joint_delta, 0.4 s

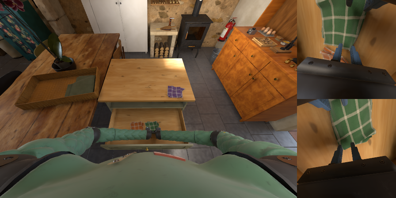R joints 25 26 -94 74 -3 -45 6, 494 -101 410, 42 4 -91, 91 0 42, 26. L joints 27 18 -98 69 -2 -49 9, 496 5 409, 43 -4 -90, -90 1 -43, 26. Torso joints 853. Base. Head 0 55. Camera 132 -1 1601, 57 0 -82, 0 -100 0

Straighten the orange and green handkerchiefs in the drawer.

R505527491561501465505500 L503525499563500463498500
